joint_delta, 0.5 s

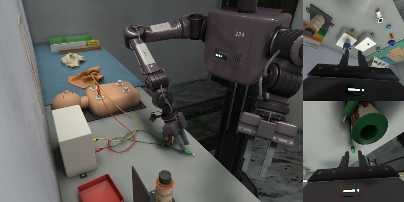R joints 85 30 -110 101 -46 11 50, 401 18 842, -18 47 -87, -94 -35 0, 27. L joints 104 64 -90 106 -84 -16 146, 563 339 1060, 48 14 -87, -29 96 0, 27. Torso joints 726. Base. Camera 994 456 1448, -60 -64 -49, -73 68 1

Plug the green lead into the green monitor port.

R469474493474520478490500 B500500500
